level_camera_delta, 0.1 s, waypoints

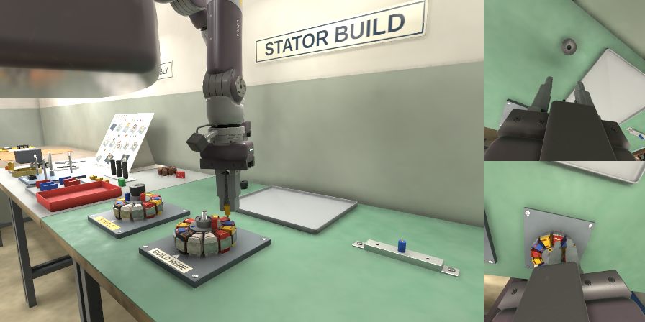R -29 178 543, 1 100 0, 94 -1 -34, 10. L -25 149 900, 0 100 -1, 92 0 -39, 46. Base. Camera 259, 0 17 99, 100 2 0

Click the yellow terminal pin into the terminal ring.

R479501504500491500490 L501500499 B500500500
